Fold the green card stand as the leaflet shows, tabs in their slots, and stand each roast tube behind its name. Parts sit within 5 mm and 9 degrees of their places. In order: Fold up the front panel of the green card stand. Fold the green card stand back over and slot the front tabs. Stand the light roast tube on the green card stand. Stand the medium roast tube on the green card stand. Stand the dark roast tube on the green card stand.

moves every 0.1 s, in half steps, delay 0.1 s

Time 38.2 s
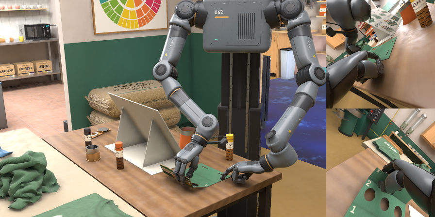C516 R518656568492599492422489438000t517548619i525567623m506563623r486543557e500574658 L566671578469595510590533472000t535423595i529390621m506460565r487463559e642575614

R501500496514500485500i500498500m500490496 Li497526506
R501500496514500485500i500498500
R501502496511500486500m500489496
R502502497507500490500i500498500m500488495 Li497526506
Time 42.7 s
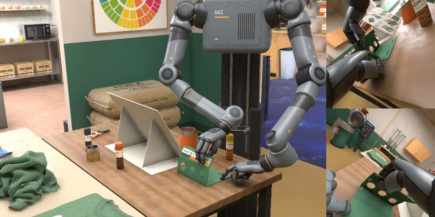C516 R536645582470592475428461443000t516547621i525564623m506562624r486543557e505578663 L566671578469595510590533472000t535423595i529390621m506460565r487463559e643576614

R482490481508502493500t500499500i500502500m500501500
R482490481507502490500t500498500i500502500m500501500 Li497525506
R482488481508500489500t500497500i500503500m500502500
R480488483508500489500i500501500
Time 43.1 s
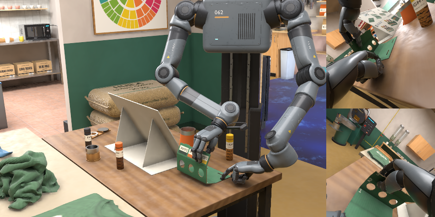C516 R533642580474595480425467442004t516545621i525566623m506564624r486543557e503577663 L566671578469595510590533472000t535423595i530389620m506460565r487463559e643576614

R479488482507500490500i500499500m500501500
R479488482508500493500i500497500m500498500
R483488482508500493500i500496500e483490492
R485490484505500494500t500499500i500496500
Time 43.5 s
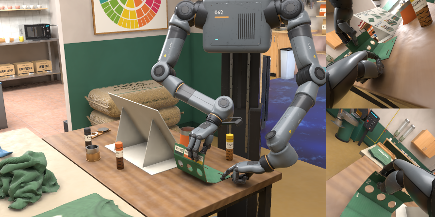C516 R530639577481597485424476440005t516543621i525565623m506565624r486543557e499576663 L566671578469595510590533472000t535423595i530389620m506460565r487463559e643576614

R491496488t500490501r500498504 Li497527506
R495502494501500498500t501488502i500500501r500497506
Rt501490502m500500501r500498507
Rt500494501i500502501m500501501r500499505
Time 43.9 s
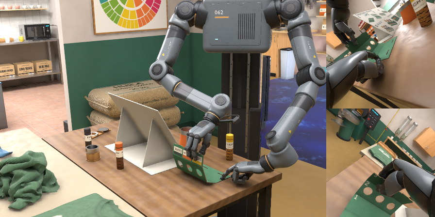C516 R529637576483598486423478440014t517533623i525563624m506564624r487540563e496575662 L566671578469595510590533472000t535423595i530389620m506460565r487463559e643576614

Rr500500504 Li497528506
Rt500498500
Rt500503500i500498500m500497500
Rt500505500i500496500m500495500 Li497528505
R495504494501502498500i500495500m500495500
